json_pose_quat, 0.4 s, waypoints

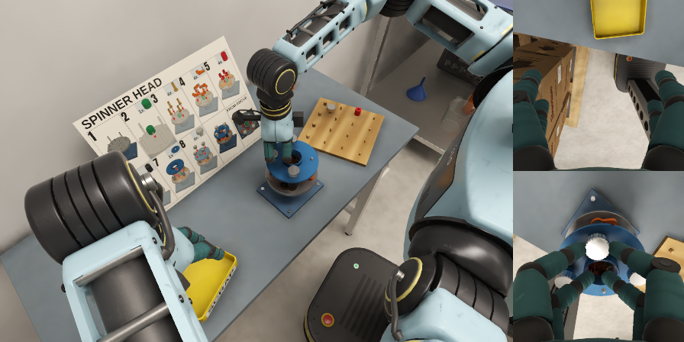R 416 27 162, -7 -4 -100, 48 -88 0, 20, tips 18 -19 130, 19 17 130, -19 11 129, -19 -12 129. L 351 389 316, 0 0 -100, 0 -100 0, 112, tips 19 66 131, 19 -66 131, -19 -66 131, -19 66 131. Base. Camera 184 406 739, 36 -44 -82, -82 -57 -5
{"right": {"position": [0.416, 0.027, 0.162], "rotation": [0.008, 0.969, 0.245, -0.040], "gripper": 0.020, "thumb": [0.018, -0.019, 0.130], "index": [0.019, 0.017, 0.130], "middle": [-0.019, 0.011, 0.129], "ring": [-0.019, -0.012, 0.129]}, "left": {"position": [0.351, 0.389, 0.316], "rotation": [0.001, 1.000, 0.000, -0.001], "gripper": 0.112, "thumb": [0.019, 0.066, 0.131], "index": [0.019, -0.066, 0.131], "middle": [-0.019, -0.066, 0.131], "ring": [-0.019, 0.066, 0.131]}, "base": [0.000, 0.000, 0.000]}

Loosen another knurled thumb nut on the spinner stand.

{"right": {"position": [0.434, 0.017, 0.162], "rotation": [0.029, 0.680, 0.732, -0.028], "gripper": 0.002, "thumb": [0.019, 0.023, 0.099], "index": [0.019, -0.035, 0.076], "middle": [-0.019, -0.036, 0.081], "ring": [-0.019, 0.034, 0.081]}}
